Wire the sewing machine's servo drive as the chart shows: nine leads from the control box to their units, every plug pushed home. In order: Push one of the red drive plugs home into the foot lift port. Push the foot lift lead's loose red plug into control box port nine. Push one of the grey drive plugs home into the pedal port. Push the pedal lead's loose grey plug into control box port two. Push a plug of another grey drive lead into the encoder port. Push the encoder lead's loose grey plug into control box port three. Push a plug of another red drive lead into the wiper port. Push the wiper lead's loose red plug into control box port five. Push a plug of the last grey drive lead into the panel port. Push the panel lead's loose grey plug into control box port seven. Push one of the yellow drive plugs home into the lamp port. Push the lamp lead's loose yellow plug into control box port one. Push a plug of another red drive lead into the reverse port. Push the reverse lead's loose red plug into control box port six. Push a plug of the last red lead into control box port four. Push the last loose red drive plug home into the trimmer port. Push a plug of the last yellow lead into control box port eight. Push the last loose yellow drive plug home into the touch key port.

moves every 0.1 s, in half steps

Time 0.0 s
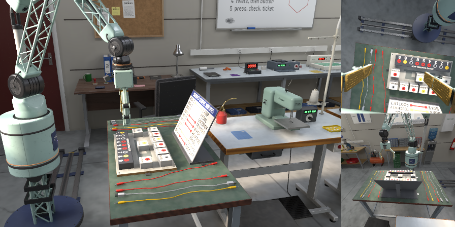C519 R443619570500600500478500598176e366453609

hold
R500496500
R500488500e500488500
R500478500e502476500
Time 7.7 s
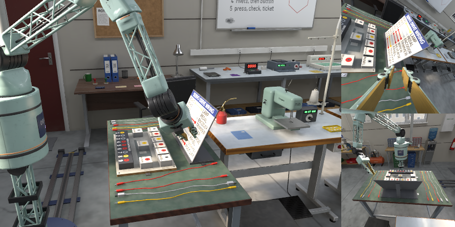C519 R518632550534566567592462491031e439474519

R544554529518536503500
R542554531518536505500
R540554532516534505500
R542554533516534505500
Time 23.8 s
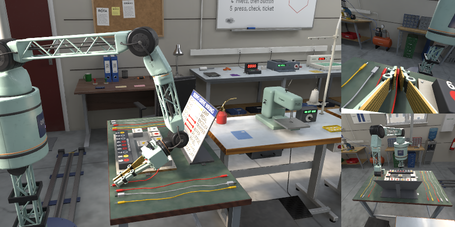C519 R438682534420550467462500593010e468529566

R500484500
R498462506508494494500
R497444512513486489500
R495444520517480483500
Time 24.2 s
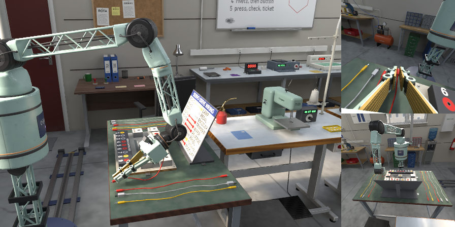C519 R438675535424555466457497590010e467516568

R493456522521478481500
R495466522523476483500
R495472522523478483500
R493476522523478481500
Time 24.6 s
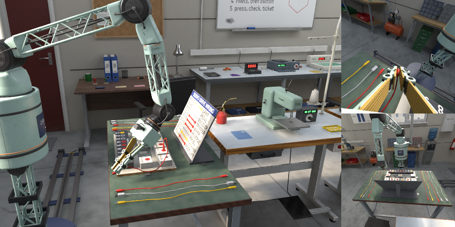C519 R437668540438569463442492581010e461493574

R493478522523476481500
R493480522525476480500
R493482522525478482500
R493484520525478484500
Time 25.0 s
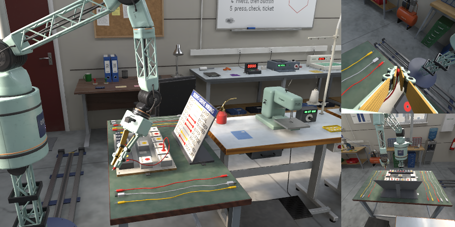C519 R435663546458584466425489566010e454475575

R495484518525476484500
R495486518525476484500
R495486520525476484500
R497486520527478484500
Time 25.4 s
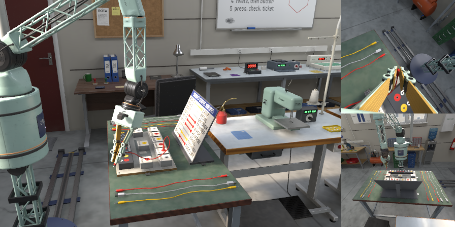C519 R434660550474593475413489548010e448464572

R497488520527478484500
R499490520529478486500
R501490522531478486500
R503490518531480488500
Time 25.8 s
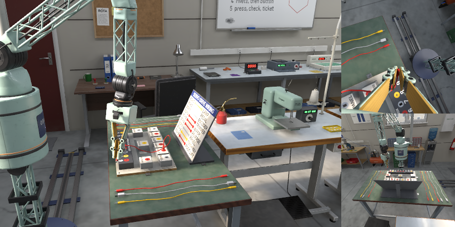C519 R434657555487599491405491530010e442456563

R503494518533480488500
R505496520533480490500
R511496517533480490500
R509498517534480494500
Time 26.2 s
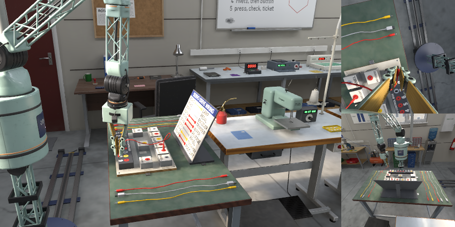C519 R435655560495599512401494513010e438454550

R517498517534478494500
R519502515532476494500
R523504513532476496500
R523510513532476496500
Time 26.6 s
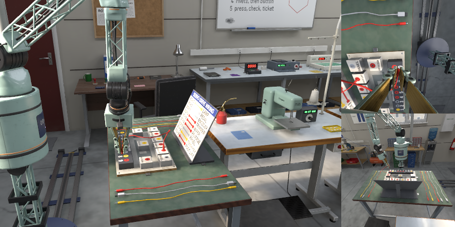C519 R438655563495595530400495496010e437458539

R523516513530478496500
R521526509524484497500
R516538505518488497500
R512536501510494497500
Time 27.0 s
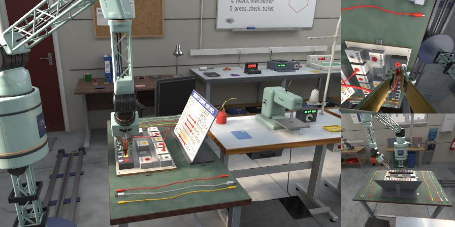C519 R442660566488587548402499479010e441469530

R506524500
R502510500
hold
hold
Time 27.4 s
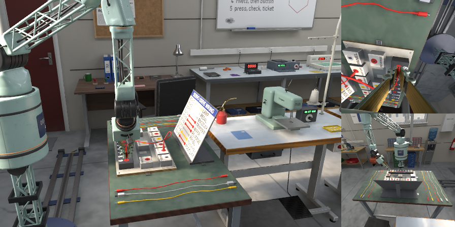C519 R443663566489586549402500478010e442473529

hold
R500502500
hold
hold
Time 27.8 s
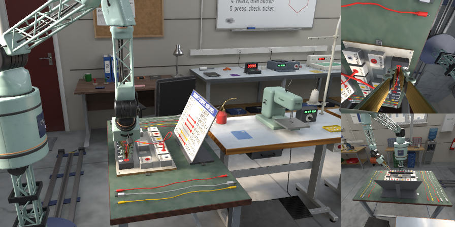C519 R443664566489587549402500478010e442473529

hold
hold
hold
R498502502
R496504502502500498500
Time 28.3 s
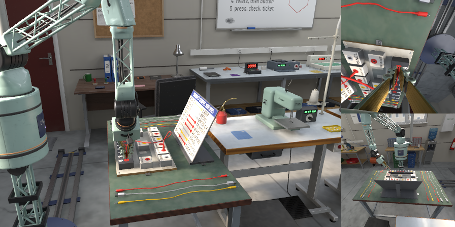C519 R442664566489587549402500478010e443473529

R498506502
R500506500
R500506500
R500508500
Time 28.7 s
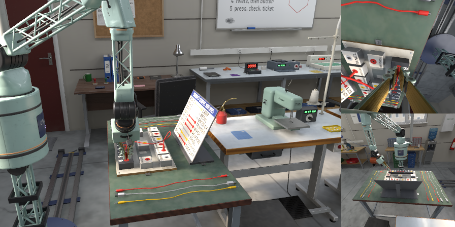C519 R442665567490586550402501478010e443474528

R500508500
R500508500
R500506500
hold
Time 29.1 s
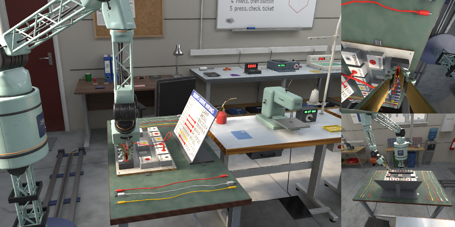C519 R442666567490586550402501478010e443476527

hold
R500510500
R500516500
R500518500
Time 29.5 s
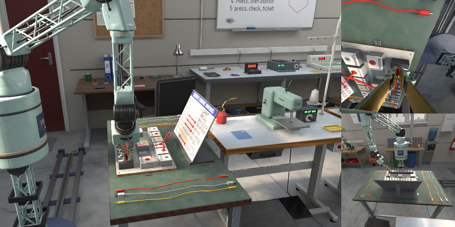C519 R442667567490586550402501478010e444477527

R500520500
R500516500
hold
R500506500
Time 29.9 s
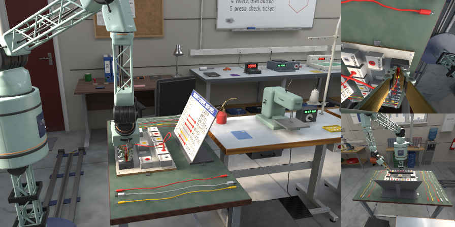C519 R442668567490585551402501478010e444478526

R500498500
R500496500
hold
hold
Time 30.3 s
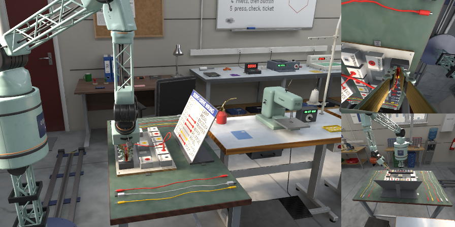C519 R442668567490587549402501478010e444477528

R500496498502500500510
hold
hold
hold
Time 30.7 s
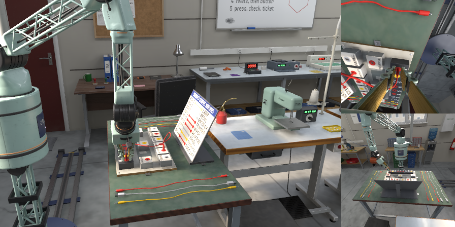C519 R442667566490586550402501478020e444476527

R502494496
R503482490
R505458476
R508432461
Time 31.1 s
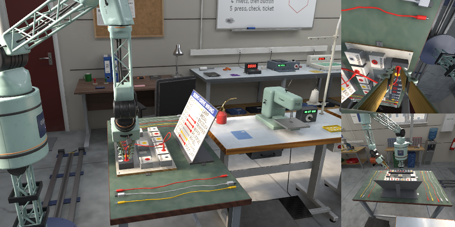C519 R443663564490586550402501478020e441472526

R511412451496496498511
R511404447490490495500
R516410461485484491500
R521422483479478489500
